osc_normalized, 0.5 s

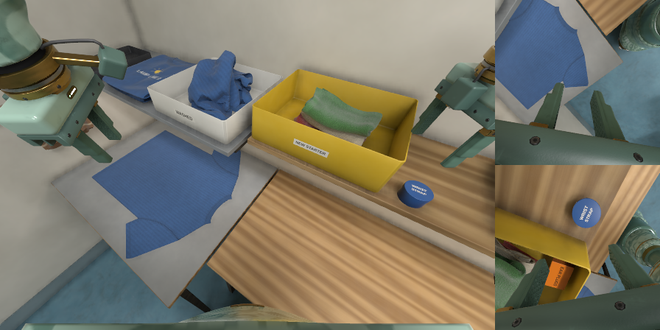R 367 -345 587, 1 4 -100, -100 -2 -1, 79. L 340 234 607, 21 1 -98, -98 0 -21, 36. Base. Head 0 48. Camera 98 0 826, 67 0 -74, 0 -100 0

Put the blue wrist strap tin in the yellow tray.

[-0.115, -0.148, -0.100, 0.035, -0.006, -0.519, -0.43, 0.000, 0.000, 0.000, 0.000, 0.000, 0.000, 0.34, 0.000, 0.000, 0.000, 0.000, 0.000]
